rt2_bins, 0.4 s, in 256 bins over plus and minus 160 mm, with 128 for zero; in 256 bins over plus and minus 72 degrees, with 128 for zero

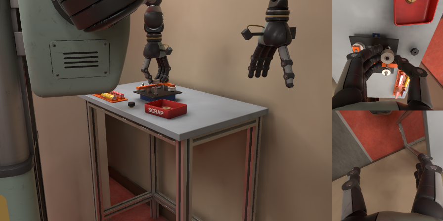R 563 62 183, 0 0 -100, 0 100 0, 126, tips 0 -75 145, 23 74 147, 0 74 147, -23 74 147. L 358 548 103, 1 -1 -100, -94 -35 0, 28, tips 0 23 145, 23 -20 146, 0 -23 147, -23 -20 146. Base. Camera 24 -720 353, 27 92 -28, 96 -29 -1

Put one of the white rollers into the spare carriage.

0 128 128 128 128 128 128 0 128 128 128 128 128 128 128 128 128 128 128 128 127 128 125 128 128 128 229 128 128 128 128 128 128 128 128 128 128 128 128 128 128 128
